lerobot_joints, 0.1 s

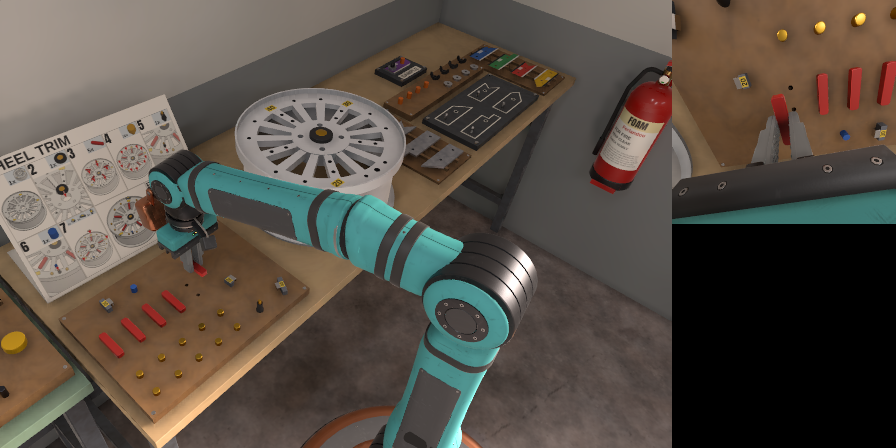R joints -13 -6 111 0 74 4, 579 120 72, 1 0 -100, -16 99 0, 14. Base. Camera -105 459 919, 48 -53 -70, -69 -72 8
{"j1.pos": -13.1, "j2.pos": -5.6, "j3.pos": 110.6, "j4.pos": -0.1, "j5.pos": 74.5, "j6.pos": 4.2, "grip.pos": 12, "forward.pos": 0.0, "left.pos": 0.0, "turn_left.pos": 0.0}

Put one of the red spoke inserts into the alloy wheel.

{"j1.pos": -8.2, "j2.pos": -5.7, "j3.pos": 104.8, "j4.pos": 0.0, "j5.pos": 80.3, "j6.pos": -10.1, "grip.pos": 0, "forward.pos": 0.2, "left.pos": 0.0, "turn_left.pos": 0.0}
